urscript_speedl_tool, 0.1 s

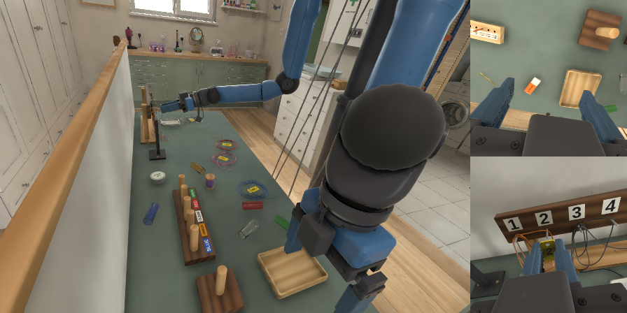R -267 348 936, -91 26 -32, -33 1 94, 20. L 143 289 186, 0 100 0, -36 0 93, 94. Base. Camera 477, 6 51 86, 99 -11 0

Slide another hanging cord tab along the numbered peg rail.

speedl(in_tool([0.000, 0.000, 0.000, 0.00, 0.00, 0.00]), a=5) # right
rq_move(255) # right
speedl(in_tool([0.000, 0.000, 0.000, 0.00, 0.00, 0.00]), a=5) # left
rq_move(0) # left
set_base([0.000, 0.000, 0.00])
